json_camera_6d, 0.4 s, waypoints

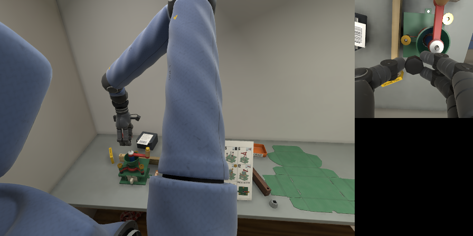R -269 121 905, 0 86 51, -7 51 -86, 23, tips 0 -26 176, 15 19 178, -15 21 178. Base. Camera 798, -1 -86 -51
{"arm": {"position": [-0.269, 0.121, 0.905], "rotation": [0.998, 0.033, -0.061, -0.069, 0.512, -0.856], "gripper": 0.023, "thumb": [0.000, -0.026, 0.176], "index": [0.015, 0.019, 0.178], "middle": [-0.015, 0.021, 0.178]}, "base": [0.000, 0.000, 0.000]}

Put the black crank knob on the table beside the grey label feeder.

{"arm": {"position": [-0.319, 0.157, 1.057], "rotation": [0.998, 0.034, -0.059, -0.069, 0.517, -0.853], "gripper": 0.009, "thumb": [0.000, -0.015, 0.172], "index": [0.015, 0.012, 0.175], "middle": [-0.015, 0.011, 0.175]}, "base": [0.000, 0.000, 0.000]}
